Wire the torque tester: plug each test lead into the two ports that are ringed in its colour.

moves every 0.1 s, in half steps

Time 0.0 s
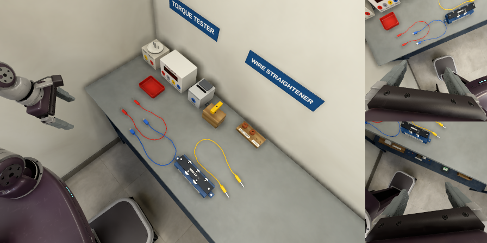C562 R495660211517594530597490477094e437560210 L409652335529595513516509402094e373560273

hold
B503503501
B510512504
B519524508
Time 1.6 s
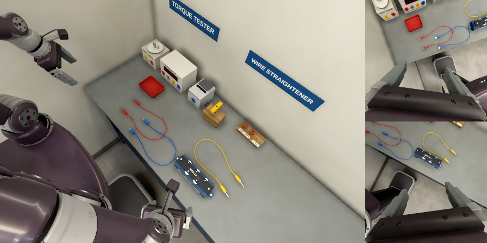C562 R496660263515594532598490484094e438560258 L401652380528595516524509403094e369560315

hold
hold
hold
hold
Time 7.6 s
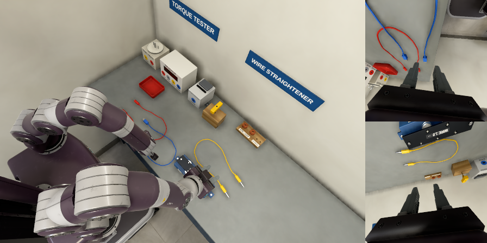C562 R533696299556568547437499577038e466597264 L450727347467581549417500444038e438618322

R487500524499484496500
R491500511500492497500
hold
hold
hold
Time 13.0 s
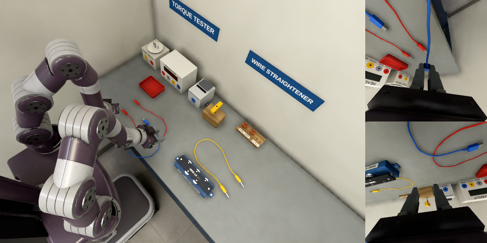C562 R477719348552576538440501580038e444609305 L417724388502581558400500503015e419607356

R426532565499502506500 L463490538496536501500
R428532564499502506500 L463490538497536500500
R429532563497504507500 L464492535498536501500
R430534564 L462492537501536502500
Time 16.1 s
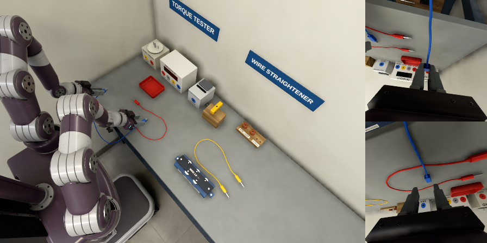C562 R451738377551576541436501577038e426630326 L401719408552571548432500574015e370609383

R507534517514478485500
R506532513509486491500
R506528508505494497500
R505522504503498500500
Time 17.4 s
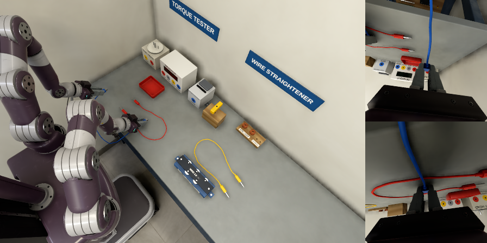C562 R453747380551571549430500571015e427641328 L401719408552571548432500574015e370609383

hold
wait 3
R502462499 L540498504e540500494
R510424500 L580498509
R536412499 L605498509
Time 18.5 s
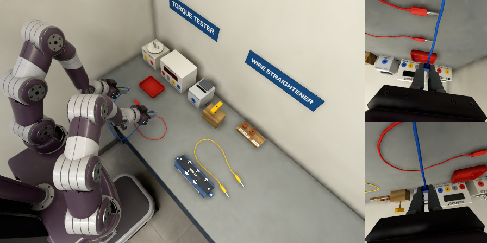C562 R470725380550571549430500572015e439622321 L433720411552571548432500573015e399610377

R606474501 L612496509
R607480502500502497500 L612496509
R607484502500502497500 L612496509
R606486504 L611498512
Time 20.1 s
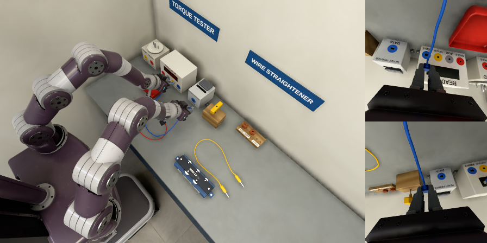C562 R514720384552571548433500574015e465624317 L489722423552571548432500573015e427624370

hold
hold
hold
L497496500
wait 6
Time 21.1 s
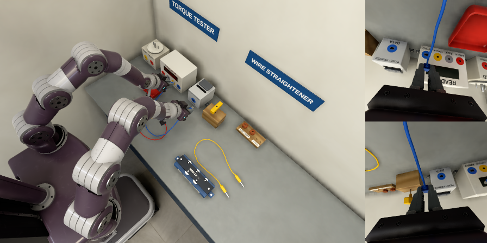C562 R514720384552571548433500574015e465624317 L489722423552571548432500573015e426624371

L504532502500502500500
L509562506
L510566507
L509554506502502499500
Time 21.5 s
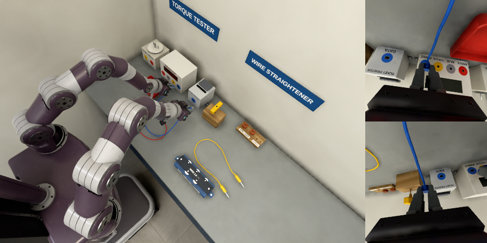C562 R514720384552571548433500574015e465624317 L491734425552571547433500574015e430633373

L509538506
L510522507
L510508507
L510500507
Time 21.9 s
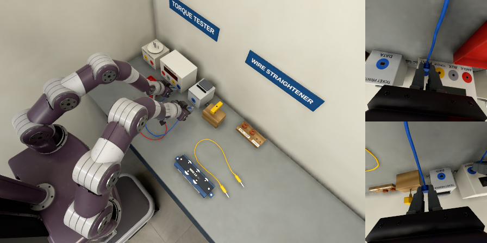C562 R514720384552571548433500574015e465624317 L493738427553570547433500575015e432640375

L510498507
L509498509
L507496507
L506496505
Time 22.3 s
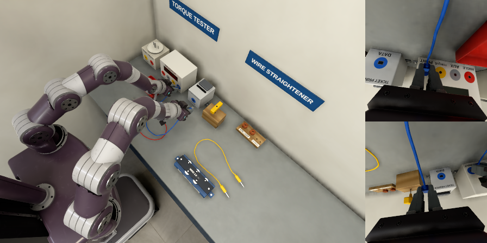C562 R514720383552571548433500574015e465624317 L495738428552571547433500575015e432641376

L506496505
hold
hold
hold
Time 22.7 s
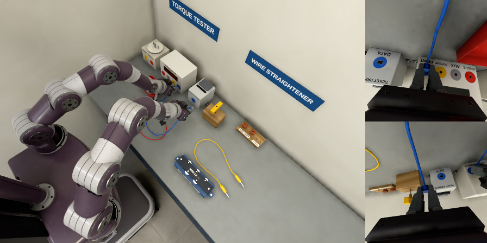C562 R514720384552571548433500574015e465624317 L496738429552571547433500575015e432642376

hold
L507494507502500496500
L514490512504500495500
L514490512
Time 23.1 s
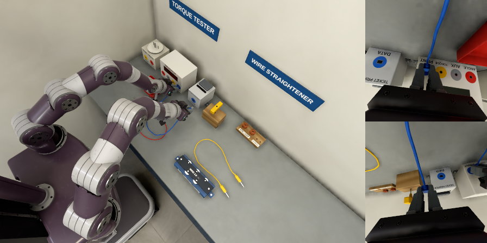C562 R514720383552571548433500574015e465624317 L496738429553571547433500575015e432642376

hold
hold
L520488518
L526488523
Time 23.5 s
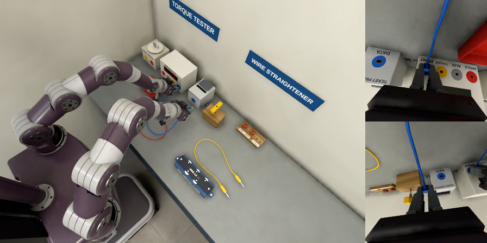C562 R514720383552571548433500574015e465625317 L497738430552572546433500575015e432643376

L524488520505500494500
hold
hold
hold
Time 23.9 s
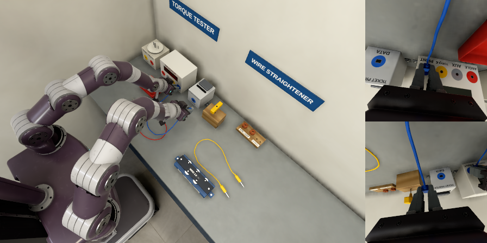C562 R513720383552571548433500574015e465625317 L497738430552572546433500575015e432644376

R503500500 L513492511505500497500
L505494504502500499500
L507492507
L514490512
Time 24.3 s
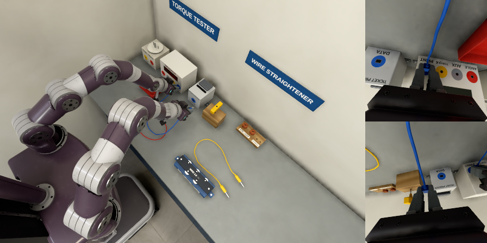C562 R514720383552571548433500574015e465624317 L497738430551573546433500575015e432643376

L519488516504500495500
L521488519
L521488519
hold
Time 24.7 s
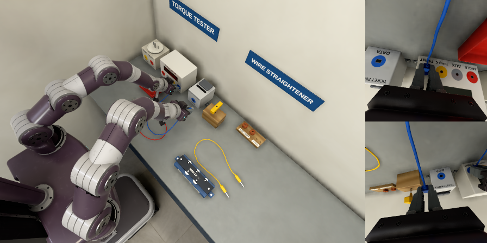C562 R513719383552571548433500574015e465624317 L497738430551573545433501575015e432644377

L521488519
hold
L520488518508500494500
L511492512510500490500
L503496505512500489500
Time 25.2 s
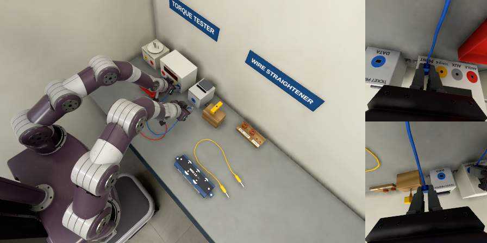C562 R514720383552571548433500574015e465624317 L497738430552572546433500575015e432643376

L507494507510500490500
L514492512507500493500
L519490516
L521490519
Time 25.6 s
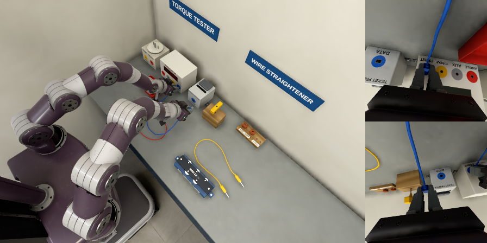C562 R513719383552571548433500574015e465624317 L497739430554570548433500575015e432644376

L521488519
L521490519507500493500
hold
hold
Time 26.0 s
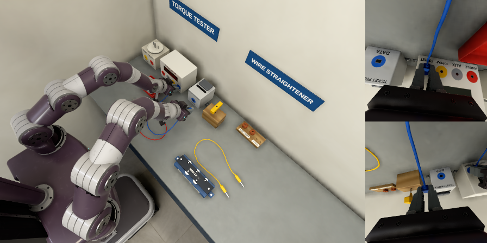C562 R513719383552571548433500574015e465624317 L497738430553570548433500575015e432644376

L511492512505498494500
L503496505504498495500
L502496503
hold
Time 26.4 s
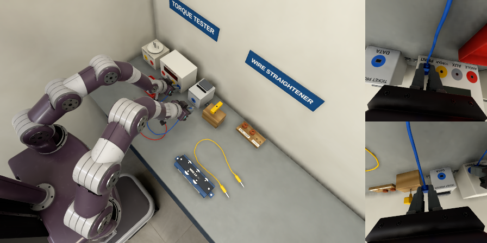C562 R514720384552571548433500574015e465624317 L497738430554569548433501574015e432643376

L502496503503500498500
hold
hold
L500498500502500499500
L498498497
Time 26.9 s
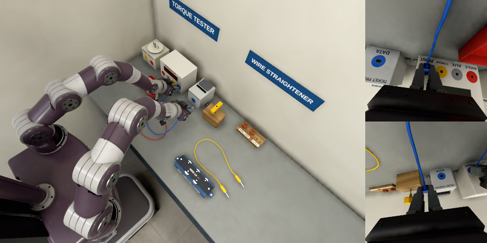C562 R514720383552571548433500574015e465624317 L497739430554569548433500574015e432643376

L495498496
L495498496500500500500
hold
hold
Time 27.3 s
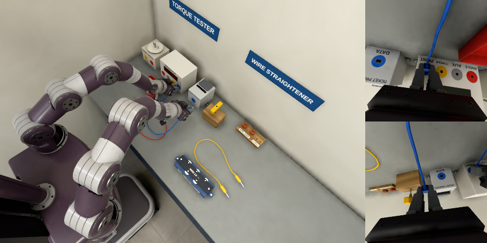C562 R514720384552571548433500574015e465624317 L497739430555568548433500575015e432643376

L495498496500500500517
hold
hold
hold
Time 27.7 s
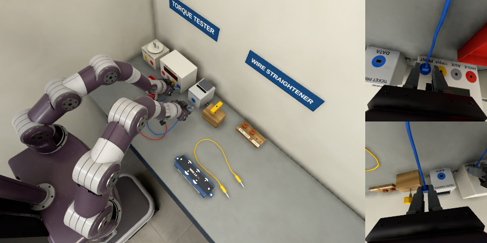C562 R514720383552571548433500574015e465624317 L496738430555568548433500575032e432643376

hold
hold
hold
hold
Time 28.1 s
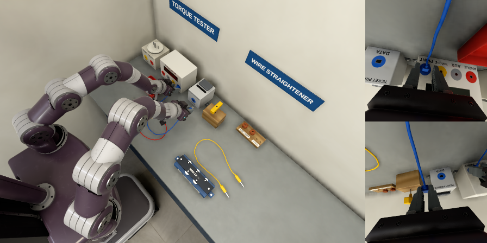C562 R514720384552571548433500574015e465624317 L496739430554568548433500575032e432643376

R492500520 L485468486
R485500545 L469438473
R481500556 L451426466
R481500556500498500500 L441426461
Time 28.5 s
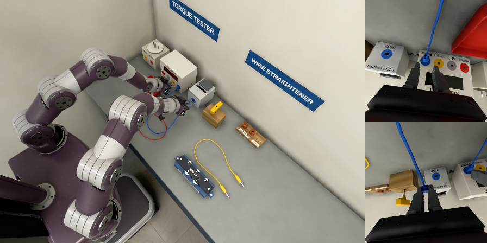C562 R512720392552571547433500574015e463627322 L490728425555568549433500575032e428631373

R490502544 L432432460
R498506528 L429436459500498500500
R502504516 L427440459
R501502509 L423444457
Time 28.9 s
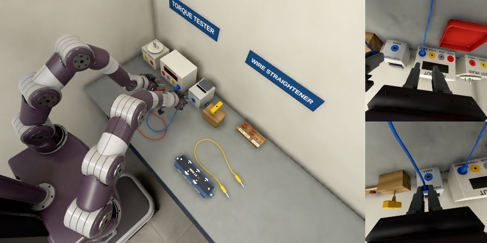C562 R511722399552571547432500574015e463632326 L475714417555568549433501574032e418614367

R501498504 L423446457503500500500
L421448458
L421450461500500500500
L423452461
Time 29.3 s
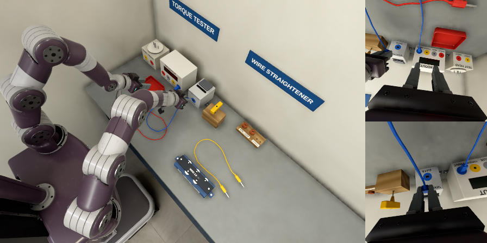C562 R511722400552571548432500574015e463632326 L458703408555567550433500574032e405601360

L435462468
L451474476
L471486486
L487492492
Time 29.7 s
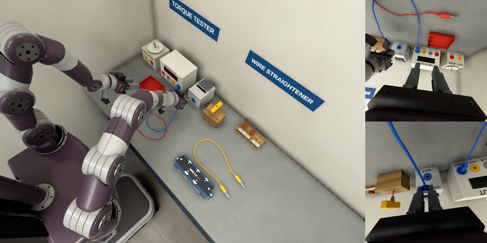C562 R511722400552571548432500574015e463632326 L447697404555567550433500574032e396595354

L495496496
L499496498502500499500
hold
hold
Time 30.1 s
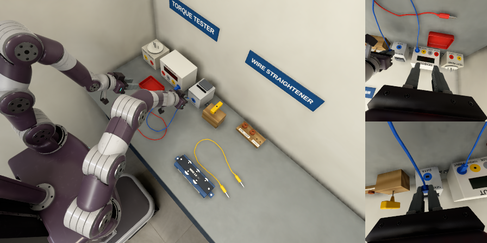C562 R511722400552571548432500574015e463632326 L447697403555567550433500574032e396595354

hold
hold
hold
L499498496
hold
L500498497
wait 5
R502530503502500499500
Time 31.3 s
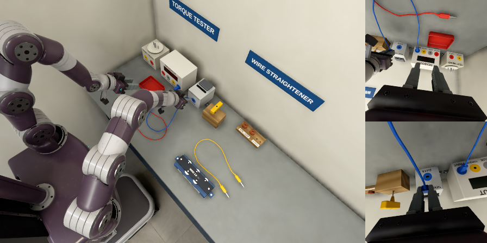C562 R511722400552571548432500574015e463632326 L447697403555567550433500574032e396595354

R504560509502498499500
R505566511
R504552509
R506536508
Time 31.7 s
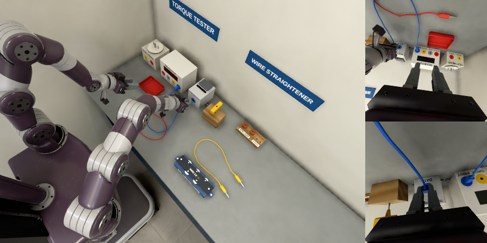C562 R512735403552571548432500573015e464644330 L447697403555567550433500574032e396595354

R509522509 L499498496
R510510507
R510502507
R510498507
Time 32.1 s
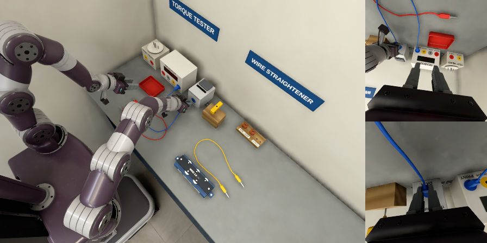C562 R514738405552571548432500573015e466649331 L447697403555567550433500574032e396595354

R509498506
R509496506
R507496507
R504498502
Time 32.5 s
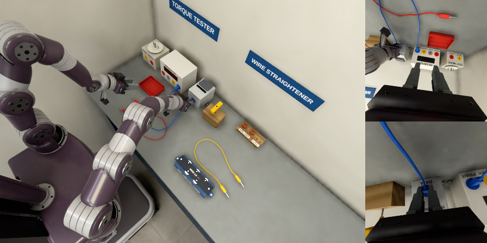C562 R516738407552571548432500573015e467651331 L447697403555567550433500574032e396595354

hold
hold
R508494504503500498500
R516492513
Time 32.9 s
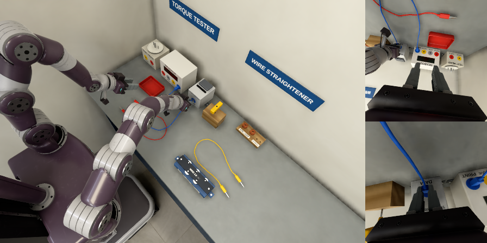C562 R516738408552570549431500573015e467651331 L447697403555567550433500574032e396595354

R520492515502500496500
R519490516504500495500
R518490514
hold
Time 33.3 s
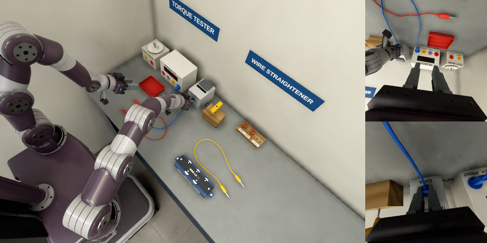C562 R518738409552570549431500573015e468654332 L446697403555567550433500574032e396595354

hold
hold
R516490513
R519490516
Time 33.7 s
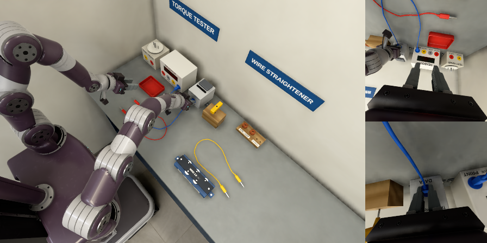C562 R518738409552570549431500573015e468654332 L446697403555567550433500574032e396595354

hold
hold
R513492508503500498500
R506496501502500499500
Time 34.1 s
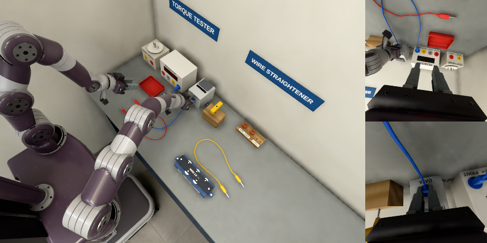C562 R518738409551571548431500573015e468654332 L447697403555567550433500574032e396595354

R502498499
R499500496502500499500
R499500496500500500500
hold
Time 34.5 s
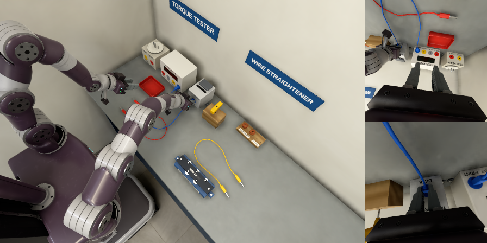C562 R518738409552570549431500573015e467653332 L447697403555567550433500574032e396595354

hold
R499500496500500500517
hold
hold
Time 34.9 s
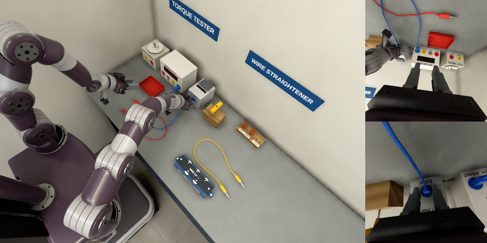C562 R518738409552570549431500573032e467653332 L447697403555567550433500574032e396595354

R498496497
hold
hold
R499498496
hold
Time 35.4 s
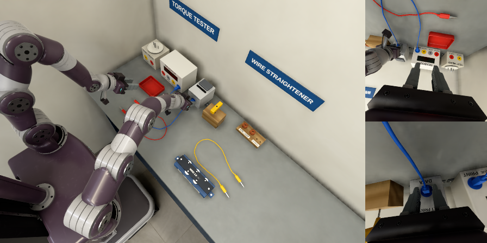C562 R518738409552570549431500573032e467653331 L447697403555567550433500574032e396595354

hold
R489468481 L500510500498484501506
R479438461 L500522500497468502500
R480428438 L500526497497464502500
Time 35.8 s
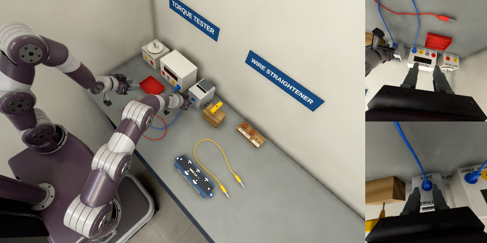C562 R516732405552570549431500573032e466644330 L447700404549568555425501566038e399596353

R485434420 L500526497497464502500
R491442408502502499500 L503526498497464502500
R497450402 L502526499495464503500
R501454401 L500526497495464503500
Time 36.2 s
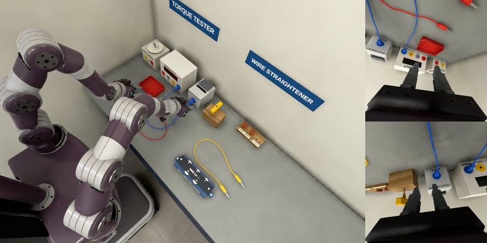C562 R513719387552569550432500573032e465625319 L447706404531571564410500543038e409600353

R503456400500502500500 L500526497496462501500
R503458400 L499526498496462501500
R503460400 L500526500496464501500
R504462399499502498500 L500526500496464501500
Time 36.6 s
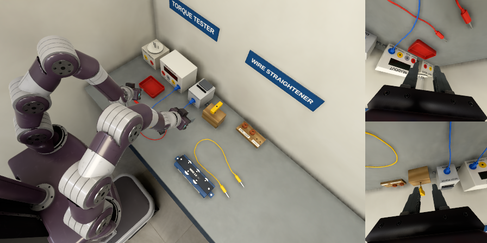C562 R514710366553569550432499573032e464612304 L448712404511573567401500517038e418605353

R506464398500502497500 L499526498496464501500
R506464398 L499526498496464501500
R506464398 L499526498496464498500
R508466401502502499500 L497526500496464498500
